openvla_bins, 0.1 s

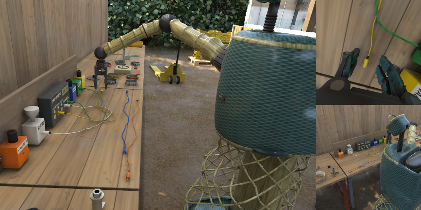R -401 -137 1656, -9 92 39, -99 -5 -12, 56. Base. Camera 575, 9 -93 -37

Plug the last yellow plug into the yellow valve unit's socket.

128 128 128 128 128 128 128 128 128 128
